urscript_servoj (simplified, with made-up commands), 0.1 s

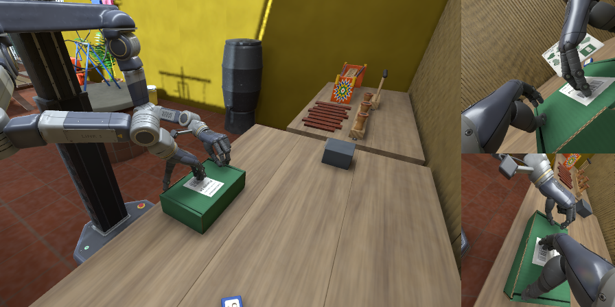R joints 21 72 -89 65 90 -58 -37, 545 -18 877, -1 -13 -99, 24 96 -13, 96, tips 15 -12 123, 21 106 124, 3 103 126, -12 107 121, -28 104 102. L joints 29 9 -34 88 37 -23 -33, 600 132 878, 60 -18 -78, -75 22 -63, 21, tips 16 -30 124, 24 -66 125, 6 -66 125, -10 -40 66, -22 -39 60. Torso joints 599. Base. Camera 962 -415 1334, -43 73 -53, 85 52 1
right: servoj([0.3601, 1.2524, -1.5507, 1.1328, 1.5671, -1.0153, -0.6498])
right: rq_move(0)
right: set_thumb([0.015, -0.012, 0.123])
right: set_index([0.021, 0.106, 0.124])
right: set_middle([0.003, 0.103, 0.126])
right: set_ring([-0.012, 0.107, 0.121])
right: set_little([-0.028, 0.104, 0.102])
left: servoj([0.5119, 0.1533, -0.5859, 1.5336, 0.6422, -0.3976, -0.5703])
left: rq_move(199)
left: set_thumb([0.016, -0.030, 0.124])
left: set_index([0.024, -0.066, 0.125])
left: set_middle([0.006, -0.066, 0.125])
left: set_ring([-0.010, -0.040, 0.066])
left: set_little([-0.022, -0.039, 0.060])
set_torso([0.599])
set_base([0.000, 0.000, 0.0000])

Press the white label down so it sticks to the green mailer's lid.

right: servoj([0.2658, 1.2587, -1.5252, 1.0004, 1.5925, -1.0493, -0.6986])
right: set_thumb([0.015, -0.012, 0.124])
right: set_middle([0.007, 0.103, 0.126])
right: set_little([-0.028, 0.105, 0.102])
left: servoj([0.5104, 0.1568, -0.5915, 1.5022, 0.6539, -0.3858, -0.5852])
left: rq_move(124)
left: set_thumb([0.011, -0.002, 0.125])
left: set_ring([-0.010, -0.039, 0.066])
left: set_little([-0.021, -0.039, 0.060])
set_torso([0.598])
set_base([0.000, 0.000, 0.0002])
